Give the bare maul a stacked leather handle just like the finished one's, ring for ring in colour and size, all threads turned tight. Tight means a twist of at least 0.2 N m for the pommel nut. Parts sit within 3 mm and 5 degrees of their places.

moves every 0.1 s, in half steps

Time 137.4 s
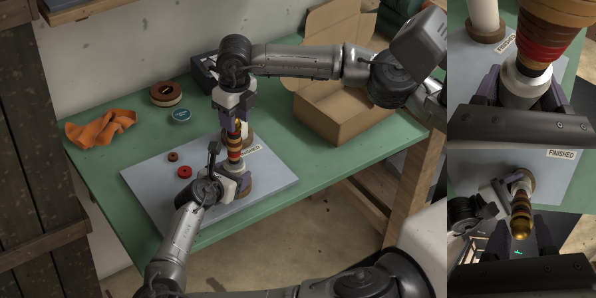C544 R504740523500600500559500581037e584697508 L505782525551534579584500445058e470755408

R500500500500390500500
R498500499500390500500
R498500499500390500500
R500500500500390500500
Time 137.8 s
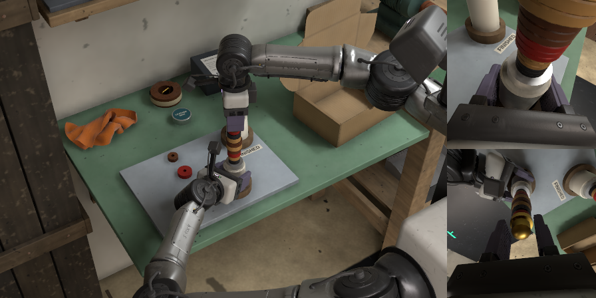C544 R504740523500600500482500598037e584699508 L505782525551534579584500445058e470755408

R500500500500390500500e503496499
R500502500500390500500
R500500500500390500500
R500500500500390500500
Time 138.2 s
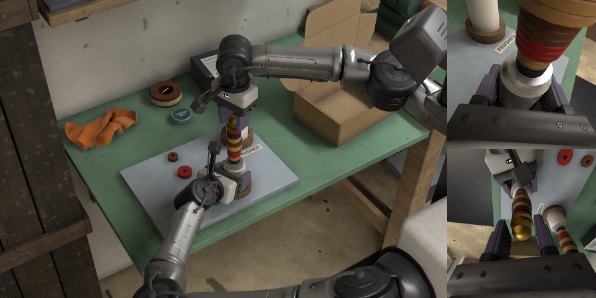C544 R504740523500600500417500555037e584699508 L505782525551534579584500445058e470755408

R502500501500390500500
R500500500500390500500
R500500500500390500500
R500500500500390500500
